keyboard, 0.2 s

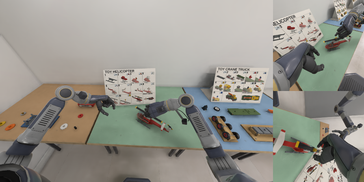R 78 480 359, -35 74 58, -85 0 -52, 17, tips 15 24 124, 15 69 125, 6 44 74, -10 40 66, -21 39 59. L -156 435 338, 44 86 -26, -56 3 -83, 23, tips 16 -20 124, 15 -74 125, 7 -43 74, -10 -40 66, -21 -39 59. Base. Camera 601, 0 64 77, 100 0 0

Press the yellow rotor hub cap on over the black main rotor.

R> f4 x1
